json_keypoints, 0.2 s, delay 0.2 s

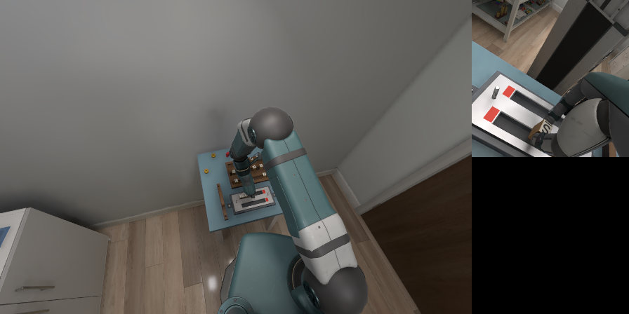R 380 209 56, 14 -11 -98, -91 -40 -9, 3, tips 17 35 124, 16 62 125, 6 45 63. Base. Head 14 56. Camera 9 191 899, 54 14 -83, 25 -97 0
{"arm": {"points": [362.5, 222.5, 173.6, 390.2, 213.7, 56.5, 368.8, 204.4, 54.5], "thumb": [17.4, 35.1, 124.2], "index": [15.7, 62.4, 125.3], "middle": [6.2, 44.6, 62.5]}, "base": [0.0, 0.0, 0.000], "head": [0.251, 0.979]}

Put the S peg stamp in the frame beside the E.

{"arm": {"points": [366.3, 229.6, 164.1, 389.1, 214.5, 46.9, 370.6, 207.0, 45.9], "thumb": [17.8, 48.0, 120.3], "index": [17.7, 48.4, 121.3], "middle": [6.2, 44.1, 63.2]}}
